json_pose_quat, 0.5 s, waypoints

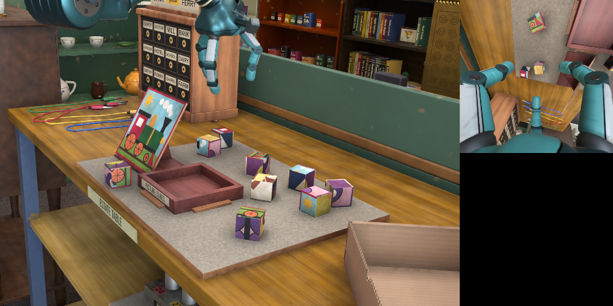R 480 327 196, 14 14 -98, -99 5 -13, 86, tips 0 -51 153, 44 25 152, -44 25 152. Base. Camera 241 -718 406, 23 92 -33, 97 -22 4
{"arm": {"position": [0.480, 0.327, 0.196], "rotation": [0.100, -0.689, 0.718, 0.004], "gripper": 0.086, "thumb": [0.000, -0.051, 0.153], "index": [0.044, 0.025, 0.152], "middle": [-0.044, 0.025, 0.152]}, "base": [0.000, 0.000, 0.000]}

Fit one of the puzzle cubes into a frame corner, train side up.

{"arm": {"position": [0.476, 0.375, 0.202], "rotation": [0.105, -0.737, 0.668, -0.023], "thumb": [0.000, -0.051, 0.152]}}
